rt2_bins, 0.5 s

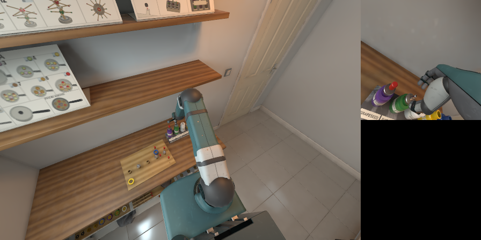R 684 -35 222, 1 0 -100, 100 -8 1, 44, tips 15 18 124, 21 77 125, 4 76 125. Base. Camera 13 147 1059, 61 -21 -76, -33 -94 0

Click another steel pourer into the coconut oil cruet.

0 88 200 124 128 128 157 138 128 128 128 128 128 128 128 128 128 128 128 128
